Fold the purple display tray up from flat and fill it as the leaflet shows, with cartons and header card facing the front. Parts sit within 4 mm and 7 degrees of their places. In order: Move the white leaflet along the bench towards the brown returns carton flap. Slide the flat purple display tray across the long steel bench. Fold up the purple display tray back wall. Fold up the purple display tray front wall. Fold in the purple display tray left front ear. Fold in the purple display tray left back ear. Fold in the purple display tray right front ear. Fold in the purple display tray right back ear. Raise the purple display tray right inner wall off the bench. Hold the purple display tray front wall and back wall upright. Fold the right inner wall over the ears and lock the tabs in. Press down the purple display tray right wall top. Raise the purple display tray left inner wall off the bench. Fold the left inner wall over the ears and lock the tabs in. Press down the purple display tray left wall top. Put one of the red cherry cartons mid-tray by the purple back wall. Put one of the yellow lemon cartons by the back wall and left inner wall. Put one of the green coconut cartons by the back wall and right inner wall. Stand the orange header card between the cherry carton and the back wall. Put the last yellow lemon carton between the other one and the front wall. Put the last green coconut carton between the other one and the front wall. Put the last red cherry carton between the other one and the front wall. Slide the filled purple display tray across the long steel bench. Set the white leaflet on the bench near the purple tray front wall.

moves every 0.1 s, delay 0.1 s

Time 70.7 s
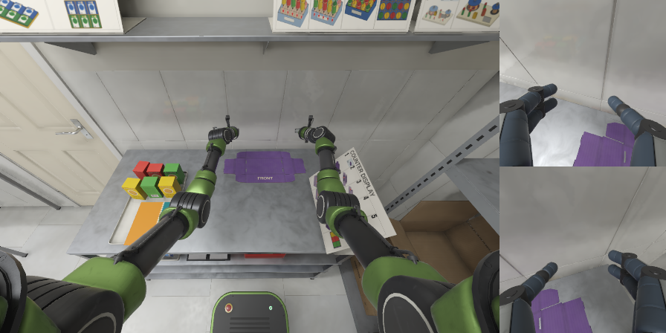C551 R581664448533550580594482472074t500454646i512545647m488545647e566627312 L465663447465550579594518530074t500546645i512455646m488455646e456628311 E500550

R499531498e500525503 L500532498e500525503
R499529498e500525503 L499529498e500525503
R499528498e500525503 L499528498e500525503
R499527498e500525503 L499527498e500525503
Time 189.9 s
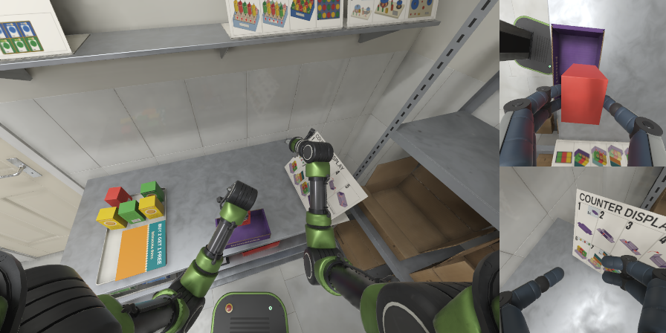C551 R559651396531576557580511442048t500467630i512532631m488533631e556653279 L491678338500600500477500597052t500534645i512465647m488465647e453660254 E500550

hold
hold
hold
L499506499
L498512499500500499500
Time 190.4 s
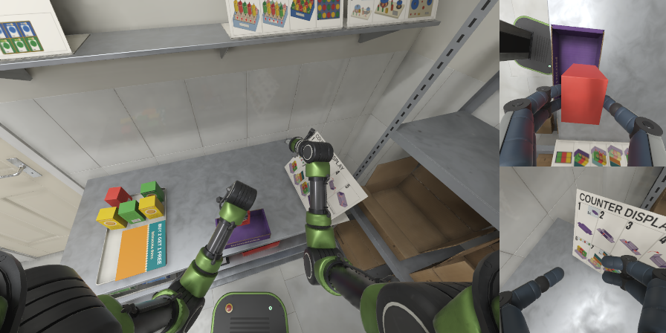C551 R559651396531576557580511442048t500467630i512532631m488533631e556653279 L490678338500600500477500597052t500534645i512465647m488465647e453660254 E500550

L497519499
L498523499
L499532498
L499540499
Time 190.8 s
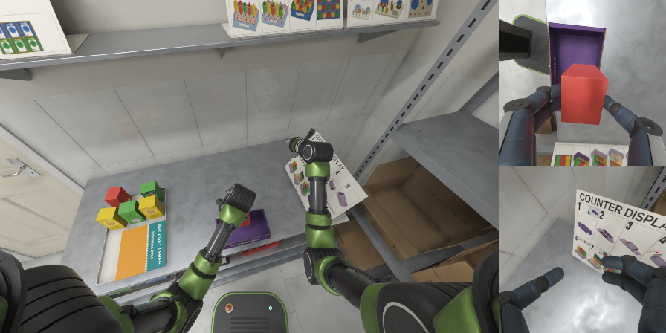C551 R559651396531576557580511442048t500467630i512532631m488533631e556653279 L490683338501600500477501597052t500534645i512465647m488465647e452660252 E500550

L499540502
L498534505
L498523505
L499514503
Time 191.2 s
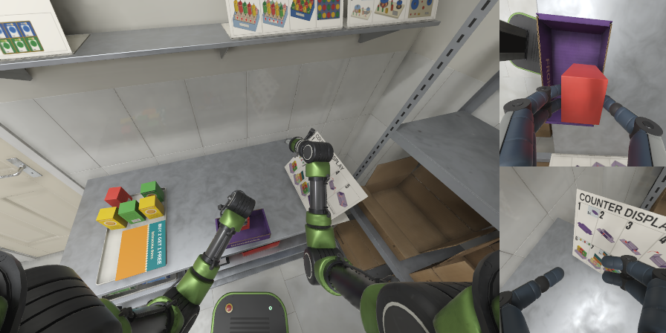C551 R559651396531576557580511442048t500467630i512532631m488533631e556653279 L490695339501600499477501597052t500534645i512465647m488465647e450660250 E500550

hold
hold
hold
Lt500489498i500510498m500510498
L499500499t500496500i500503500m500504500
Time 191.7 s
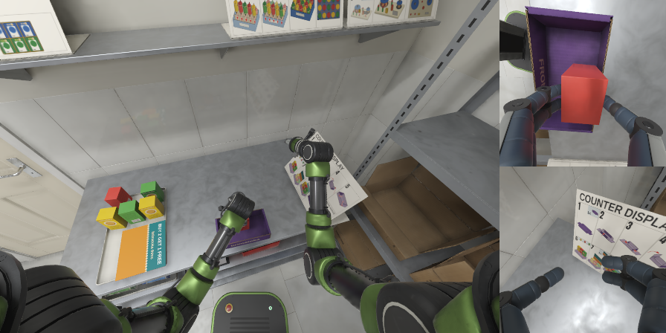C551 R559650396531576557580511442048t500467630i512532631m488533631e556653279 L489699340501600500477500597052t500534645i512465647m488465647e450660250 E500550

Lt500501500i500499500m500499500
Lt500502500i500498500m500498500
Lt500503500i500497500m500497500
Lt500503500i500496500m500496500
Lt500507500i500494500m500494500
Lt500505500
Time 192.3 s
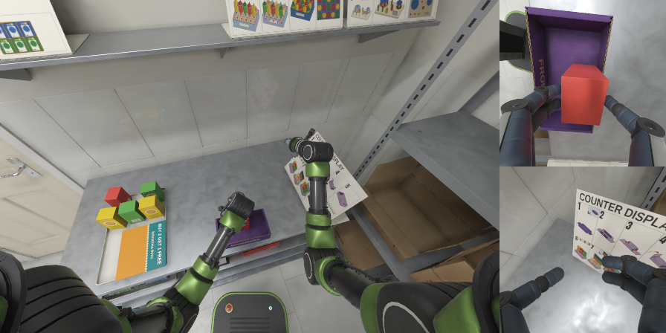C551 R559651396531576557580511442048t500467630i512532631m488533631e556653279 L489699340501600500477500597061t500539645i512461647m488461647e450660249 E500550

hold
hold
L500496499500499499500
L497482500500496497500
L491467502501490494500
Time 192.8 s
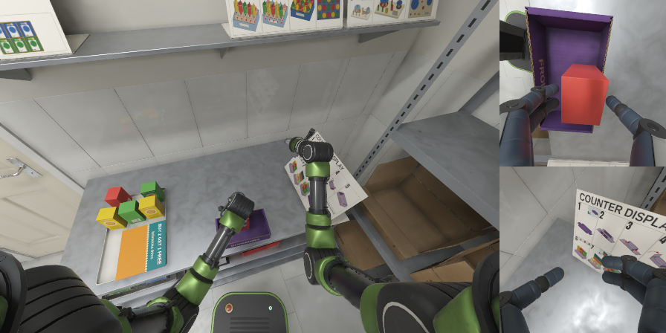C551 R559651396531576557580511442048t500467630i512532631m488533631e556653279 L489699340501600500477501597069t500543645i512458647m488458647e450660249 E500550

L480464505502479487500
L469472508504468480500
L461482509505460475500
R499499499501500500500 L458488510506456472500
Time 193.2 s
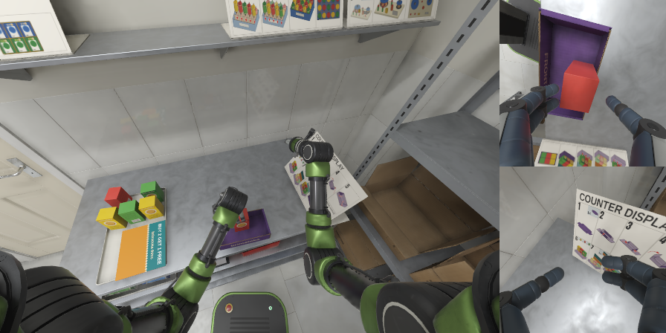C551 R559651396531576557580511442048t500467630i512532631m488533631e556653279 L485690341512599503460502591069t500543645i512457647m488458647e449660249 E500550

L457491510506455472500
L457492511506455472500
L457493511506455472500
L457493511507454472500
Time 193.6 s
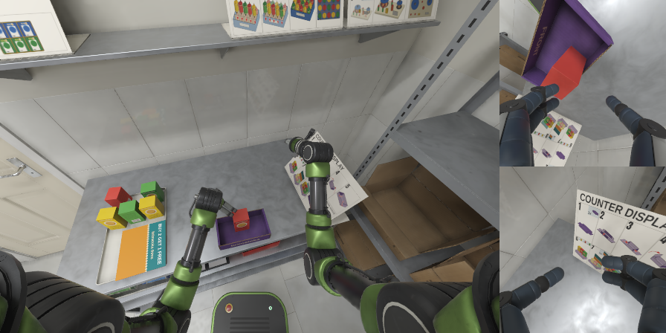C551 R559650396531576558580512442048t500467630i512532631m488533631e556653279 L472686345537591521424516563069t500543645i512457647m488458647e446661243 E500550

L456493511507454472500
L456494511507454473500
L456494511507454473500
L456494511507454473500
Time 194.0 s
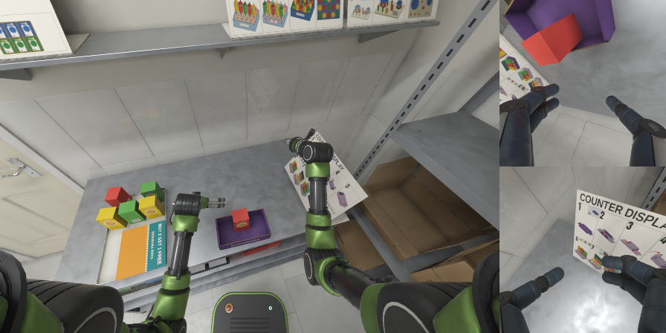C551 R559651396531576558580512442048t500467630i512532631m488533631e556653279 L459684350545575549411539522069t500543645i512457647m488458647e445660236 E500550

L455495509507454472500
L454496507507454472500
L453497505507454472500
L453498502507454472500
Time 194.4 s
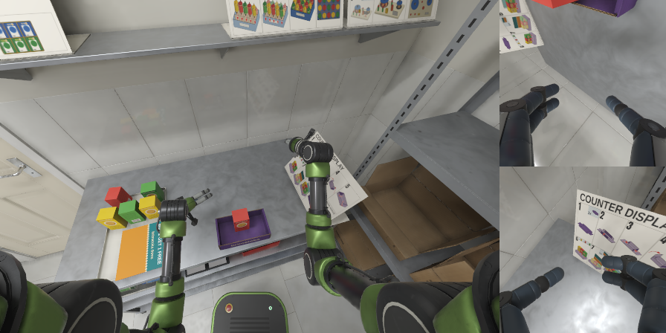C551 R559651396531576558580512442048t500467630i512532631m488533631e556653279 L444682354534557574426565484069t500543645i512457647m488458647e447660232 E500550

L452499501508454472500
L452499500508454472500
L451500500508454472500
L451500499508455472500
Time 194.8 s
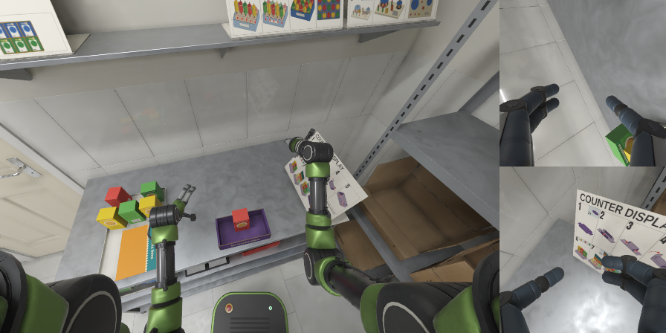C551 R559651396531576558580512442048t500467630i512532631m488533631e556653279 L429681355508544590464585462069t500543645i512457647m488458647e449660229 E500550

L451500499508455472500
L451500500508455472500
L451499500509454472500
L451499501509454471500
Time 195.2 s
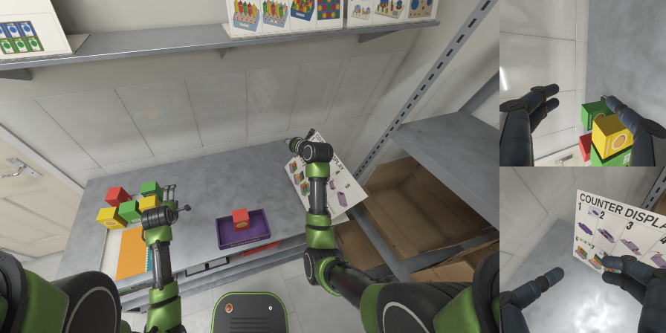C551 R559651397531576558580512442048t500467630i512532631m488533631e556653279 L412681355475538589511592463069t500543645i512457647m488458647e449660231 E500550

L450499501510455471500
L450498501510455471500
L450499499510455471500
L451499498510455471500
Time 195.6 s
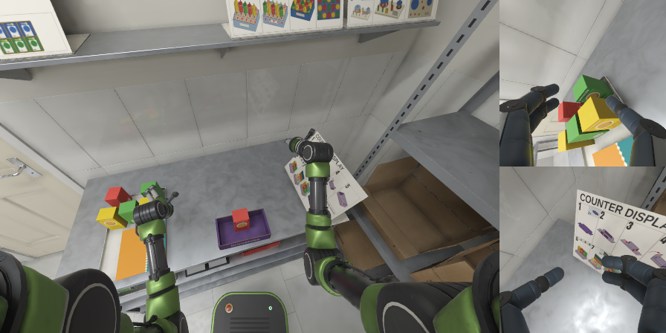C551 R559651396531576558580512442048t500467630i512532631m488533631e556653279 L396681356447542574552585489069t500543645i512457647m488458647e448661238 E500550

L452501496510456471500
L452502494510456470500
L452503491509456470500
L453504489509456470500
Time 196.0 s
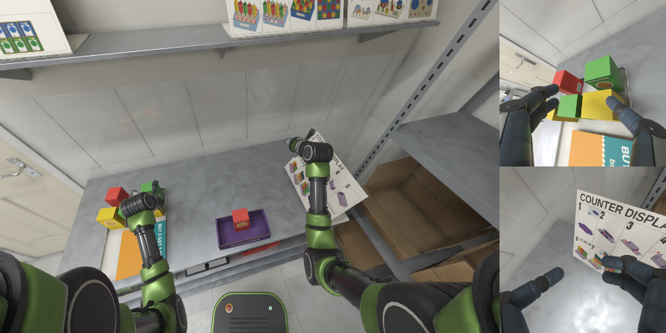C551 R559651396531576558580512442048t500467630i512532631m488533631e556653279 L380682354432555549572563529069t500543645i512457647m488458647e443660247 E500550

L453504488509456470500
L454504487509456469500
L454504487508456469500
L454504486508457469500
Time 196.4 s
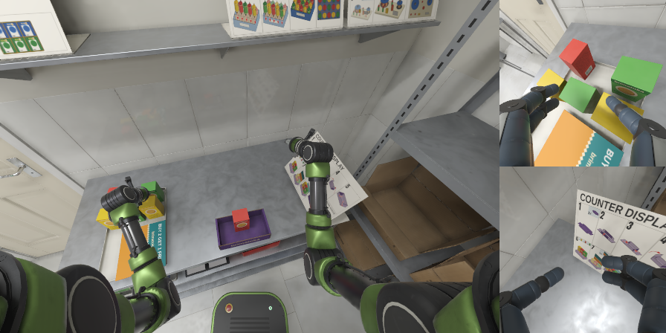C551 R559651396531576558580512442048t500467630i512532631m488533631e556653279 L365684350437574523565534568069t500543645i512457647m488458647e436659257 E500550

L454504486508457468500
L454504486507457468500
L455504486507457467500
L457504487506459468500
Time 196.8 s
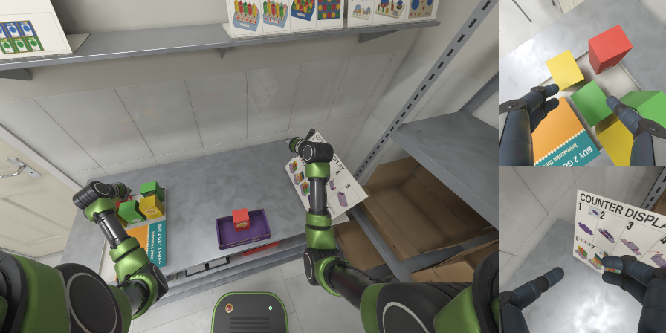C551 R559650396531576558580512442048t500467630i512532631m488533631e556653279 L351686346460592505533510594069t500543645i512457647m488458647e424655265 E500550

L462504488504464471500
L469503489503471476500
L481501492502481484500
L490499495501489491500
